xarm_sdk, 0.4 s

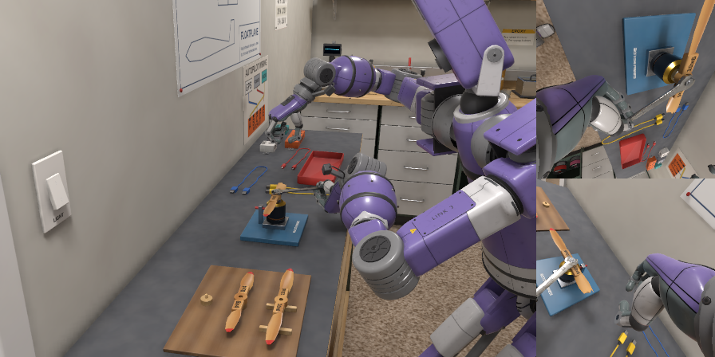R 421 -395 193, 0 0 -100, 98 19 0, 11, tips 18 28 107, 18 65 108, 7 44 74, -10 40 66. L 341 -269 106, 21 -98 -4, -6 -5 100, 0, tips 16 -40 124, 24 -53 125, 6 -53 124, -10 -38 58. Base. Camera 623 916 583, -11 -93 -35, -99 12 1
right.set_servo_cartesian([420.8, -395.3, 193.2, 179.8, 0.1, 100.8])
right.set_gripper_position(97)
right.move_thumb(18.0, 28.3, 106.7)
right.move_index(17.7, 64.9, 108.2)
right.move_middle(6.6, 43.6, 74.3)
right.move_ring(-10.0, 40.3, 65.9)
left.set_servo_cartesian([341.4, -268.6, 106.2, 92.3, -3.8, 11.8])
left.set_gripper_position(0)
left.move_thumb(15.8, -39.6, 124.0)
left.move_index(24.0, -53.4, 125.0)
left.move_middle(5.6, -52.9, 124.3)
left.move_ring(-9.9, -38.1, 58.4)
base.move(0.0, 0.0, 0.0)

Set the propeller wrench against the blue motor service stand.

right.set_servo_cartesian([420.8, -395.4, 193.2, 179.8, 0.1, 100.8])
right.set_gripper_position(54)
right.move_thumb(18.0, 31.4, 105.2)
right.move_index(18.2, 61.9, 106.7)
right.move_middle(6.6, 43.7, 73.7)
right.move_ring(-10.1, 40.3, 65.6)
left.set_servo_cartesian([341.3, -266.3, 106.1, 92.3, -3.8, 10.6])
left.move_thumb(18.0, -64.2, 113.2)
left.move_index(20.7, -42.0, 120.1)
left.move_middle(5.1, -41.7, 118.1)
left.move_ring(-9.9, -38.0, 58.4)
base.move(0.0, -0.1, 0.0)
